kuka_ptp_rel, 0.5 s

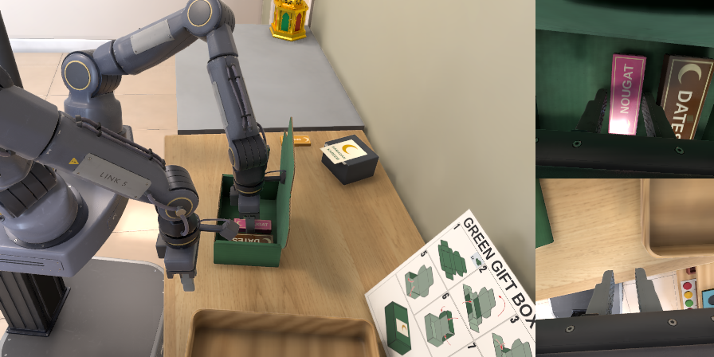R joints 32 19 28 120 -42 44 21, 389 -270 121, 9 1 -100, 7 -100 0, 24. L joints -13 62 19 89 -54 48 68, 490 -14 17, 9 1 -100, 6 -100 0, 41. Torso joints 469. Base. Camera 507 -795 842, 1 76 -65, 99 6 9

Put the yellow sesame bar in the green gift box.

R: PTP_REL {A1 0.00, A2 -0.09, A3 0.07, A4 -0.07, A5 0.14, A6 0.15, A7 -0.09}
L: PTP_REL {A1 0.95, A2 -14.51, A3 3.01, A4 6.43, A5 4.53, A6 5.13, A7 -3.01}
L: GRIP(59.3)
SET_torso({t1 -0.8})
